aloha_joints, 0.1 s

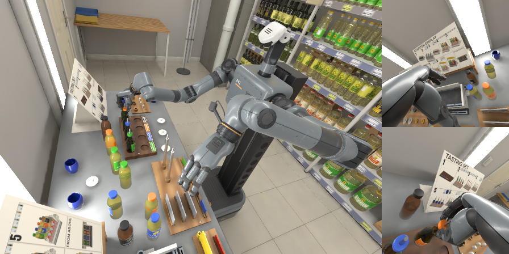R joints 45 14 -18 78 -7 -101 64, 692 -227 188, 0 -1 -100, 69 -72 1, 17, tips 17 29 124, 25 63 125, 6 62 124, -14 43 57. L joints 66 99 -45 99 -99 79 -136, 559 378 378, 0 0 -100, -91 -42 0, 96, tips 17 13 122, 29 -106 123, 6 -107 125, -18 -107 121. Torso joints 686. Base. Camera 769 637 815, -39 -66 -64, -91 37 17
[1.149, 1.729, -0.794, 1.720, -1.728, 1.375, -2.366, 1.00, 0.017, 0.013, 0.122, 0.029, -0.106, 0.123, 0.006, -0.107, 0.125, -0.018, -0.107, 0.121, 0.783, 0.253, -0.306, 1.361, -0.126, -1.759, 1.108, 0.17, 0.017, 0.029, 0.124, 0.025, 0.063, 0.125, 0.006, 0.062, 0.124, -0.014, 0.043, 0.057, 0.686, 0.000, 0.000, 0.000]

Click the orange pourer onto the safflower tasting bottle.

[1.149, 1.729, -0.794, 1.720, -1.729, 1.374, -2.365, 1.00, 0.017, 0.013, 0.122, 0.029, -0.106, 0.123, 0.006, -0.107, 0.125, -0.018, -0.107, 0.121, 0.781, 0.260, -0.318, 1.362, -0.107, -1.758, 1.123, 0.02, 0.019, 0.048, 0.117, 0.024, 0.052, 0.121, 0.006, 0.053, 0.120, -0.013, 0.042, 0.056, 0.686, 0.000, 0.000, 0.000]
